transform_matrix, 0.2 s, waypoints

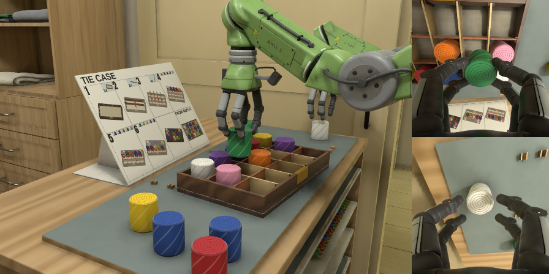R 443 -424 100, 0 0 -100, 10 99 0, 50, tips 18 -33 146, 18 33 146, -18 33 146, -18 -33 146. L 489 101 157, 1 1 -100, 10 99 1, 32, tips 19 24 146, 18 -24 146, -18 -26 146, -18 26 145. Base. Camera 110 889 386, 49 -83 -27, -86 -51 0
right matrix: -0.995 0.103 0.002 0.443 0.103 0.995 0.002 -0.424 -0.002 0.002 -1.000 0.100; gripper: 0.050; thumb: 0.018 -0.033 0.146; index: 0.018 0.033 0.146; middle: -0.018 0.033 0.146; ring: -0.018 -0.033 0.146
left matrix: -0.995 0.100 0.008 0.489 0.100 0.995 0.008 0.101 -0.007 0.009 -1.000 0.157; gripper: 0.032; thumb: 0.019 0.024 0.146; index: 0.018 -0.024 0.146; middle: -0.018 -0.026 0.146; ring: -0.018 0.026 0.145
base: 0.000 0.000 0.000

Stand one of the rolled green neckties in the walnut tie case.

right matrix: -0.995 0.103 0.003 0.443 0.103 0.995 0.002 -0.424 -0.003 0.002 -1.000 0.100; thumb: 0.019 -0.032 0.146; middle: -0.018 0.034 0.146
left matrix: -0.995 0.101 -0.001 0.480 0.101 0.995 0.003 0.088 0.001 0.003 -1.000 0.138; gripper: 0.017; thumb: 0.019 -0.004 0.133; index: 0.018 0.016 0.124; middle: -0.018 0.014 0.126; ring: -0.018 -0.014 0.125
